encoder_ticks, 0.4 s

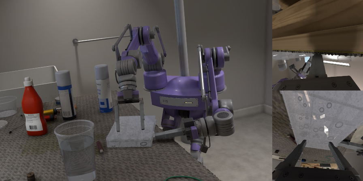R joints -14 48 94 6 49 -14, 736 46 48, 50 24 -83, -42 91 0, 80. L joints 15 68 111 85 82 -96, 718 149 17, 38 -91 -14, 92 39 -1, 0. Torso joints 284. Camera 1642 538 488, -86 -43 -28, -42 90 -8
1884,2590,3120,2113,2610,1891,80,2224,2817,3313,3013,2982,955,0,284

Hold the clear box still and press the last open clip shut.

1877,2613,3121,2109,2628,1904,80,2208,2828,3300,3012,2967,956,0,283
